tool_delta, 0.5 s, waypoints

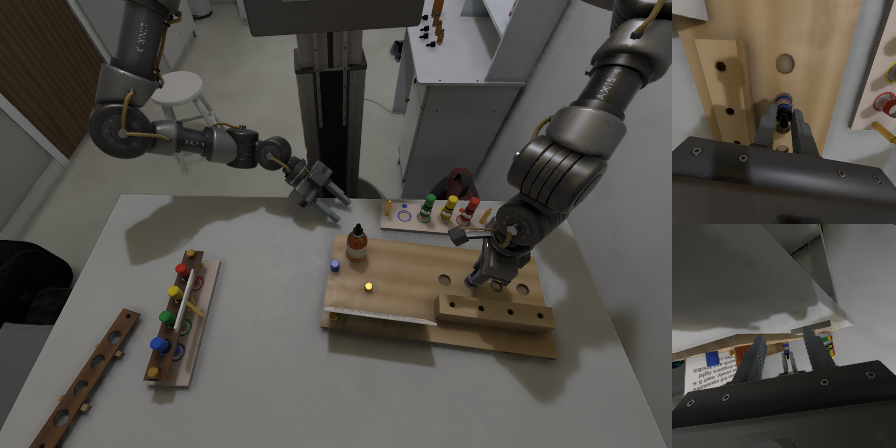R 3 640 458, 74 53 -41, 48 0 88, 48. L 284 593 264, 0 100 0, 33 0 94, 20. Base. Camera 666, -1 84 54, 100 1 0

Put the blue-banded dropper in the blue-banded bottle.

R500499502 L499501503500500500480 B500500500
